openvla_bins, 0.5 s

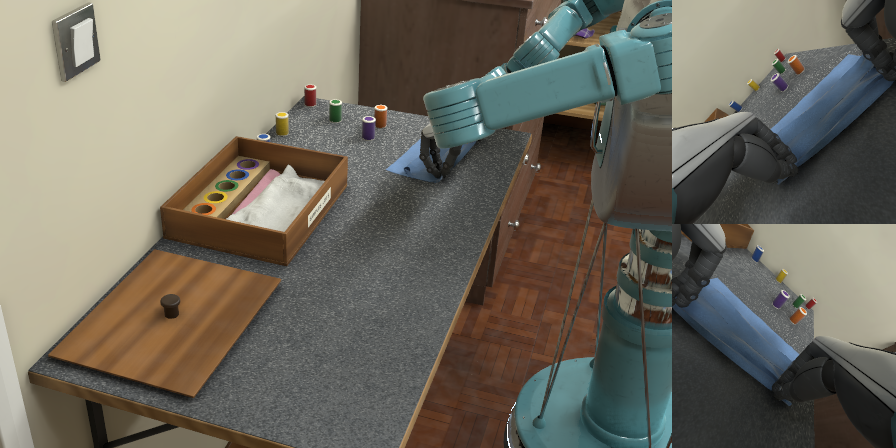R 296 -189 1882, -1 85 52, -87 -27 42, 0, tips 10 42 125, 18 45 123, 3 50 126. L 206 -108 1749, 0 85 53, 87 27 -42, 0, tips 14 -39 125, 21 -51 126, 4 -48 125. Base. Camera 845, 1 -85 -53

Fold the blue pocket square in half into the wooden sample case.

128 119 123 128 128 128 1 128 128 128 128 128 128 128 128 128 128 119 123 128 128 128 0 128 128 128 128 128 128 128 128 128 128 128 128
